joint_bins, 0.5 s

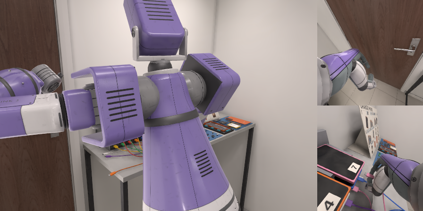R joints 44 21 1 88 -16 -99 82, 528 -425 950, 24 1 -97, 0 -100 -1, 1, tips 19 34 106, 19 57 108, 7 45 62, -10 43 56. L joints 93 76 -68 140 54 -93 111, 420 261 1132, 24 -25 -94, -71 -71 0, 12, tips 18 -28 106, 18 -66 108, 6 -44 74, -10 -40 66. Torso joints 504. Base. Camera -469 435 1428, 74 -62 -27, -64 -77 1

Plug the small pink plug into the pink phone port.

143 127 123 107 126 128 124 1 128 128 128 128 128 128 128 128 128 128 128 128 128 128 128 128 128 128 128 33 128 128 128 128 128 128 128 128 128 128 128 128 128 128 128 128
